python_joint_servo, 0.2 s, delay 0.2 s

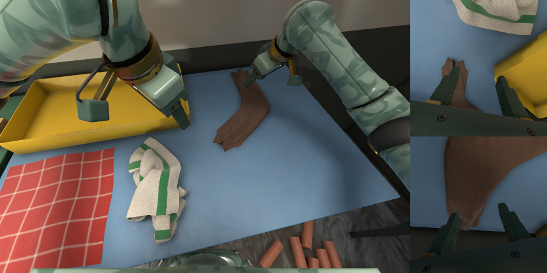R joints 79 30 -48 90 93 -111 43, 665 -165 875, 38 20 -90, -58 81 -6, 58. L joints 101 29 -63 126 136 -129 96, 432 65 960, 17 -18 -97, 70 71 -1, 55. Torso joints 184. Base. Camera 211 0 1204, 57 0 -82, 0 -100 0
right.servo_j([1.381, 0.515, -0.831, 1.564, 1.615, -1.938, 0.757])
right.gripper.move(0.058)
left.servo_j([1.764, 0.501, -1.107, 2.193, 2.369, -2.248, 1.682])
left.gripper.move(0.055)
torso.move(0.184)
base.move(0.000, 0.000, 0.000)

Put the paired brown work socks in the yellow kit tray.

right.servo_j([1.428, 0.518, -0.860, 1.506, 1.823, -2.071, 0.542])
left.servo_j([1.769, 0.587, -1.066, 2.191, 2.451, -2.283, 1.599])
torso.move(0.183)
